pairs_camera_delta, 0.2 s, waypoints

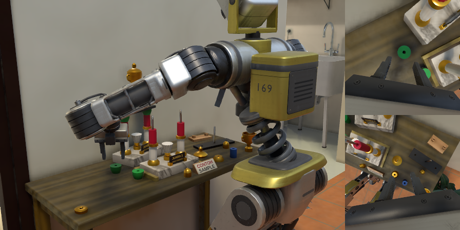R 183 -50 1505, -28 92 29, 21 -23 95, 40. L -209 143 1340, 0 85 53, 100 -2 4, 56. Base. Camera 532, -1 -97 -24

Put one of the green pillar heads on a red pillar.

R: position x=+40 y=-8 z=+35 rotation rx=+0.7 ry=+2.7 rz=+3.8 | L: position x=+1 y=+14 z=+28 rotation rx=-0.4 ry=+1.4 rz=+0.6 | base forward=+0 left=+0 turn_left=+0.0
